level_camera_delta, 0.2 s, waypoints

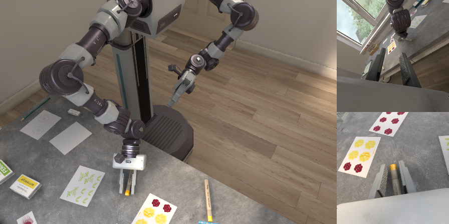R -148 863 411, -7 60 -79, -100 0 9, 30. L 8 720 713, -45 15 -88, -36 87 34, 36. Camera 871, 0 73 68, 100 1 0

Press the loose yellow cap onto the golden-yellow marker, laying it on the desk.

R500494501500500500500 L500500500
